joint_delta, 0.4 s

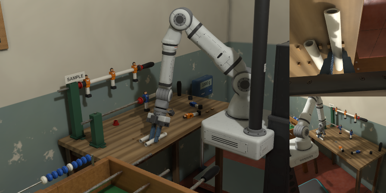R joints -30 39 132 97 22 -158, 376 283 17, -4 42 -91, -100 -7 1, 19. Torso joints 526. Base. Camera -644 1293 692, 69 -65 -30, -70 -71 -5

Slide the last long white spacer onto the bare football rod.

R524450513398502585494
